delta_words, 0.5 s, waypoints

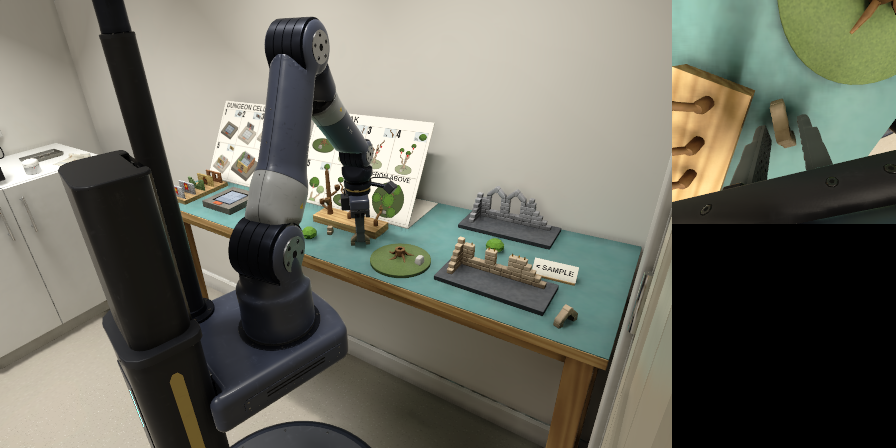R 24 566 1039, 0 100 0, 3 0 -100, 30. Base. Camera 598, -3 46 89, 100 7 0

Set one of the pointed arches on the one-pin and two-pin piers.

R left 1 away 1 tipaway 0 close 30 B500500500
